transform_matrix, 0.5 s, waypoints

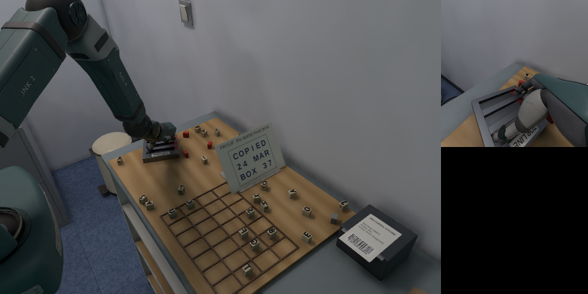R 519 398 35, -4 43 -90, 99 15 3, 58, tips 17 -6 124, 17 91 127, 6 43 75. Base. Camera 206 -483 655, 43 69 -58, 82 -57 -6
matrix: -0.147 0.988 -0.041 0.519 0.889 0.151 0.432 0.398 0.433 0.027 -0.901 0.035; gripper: 0.058; thumb: 0.017 -0.006 0.124; index: 0.017 0.091 0.127; middle: 0.006 0.043 0.075
base: 0.000 0.000 0.000

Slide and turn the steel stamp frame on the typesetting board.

matrix: -0.016 1.000 -0.009 0.522 0.843 0.018 0.538 0.386 0.538 0.001 -0.843 0.033; gripper: 0.042; thumb: 0.016 0.003 0.126; index: 0.015 0.089 0.127; middle: 0.006 0.044 0.071
base: 0.000 0.000 -0.001
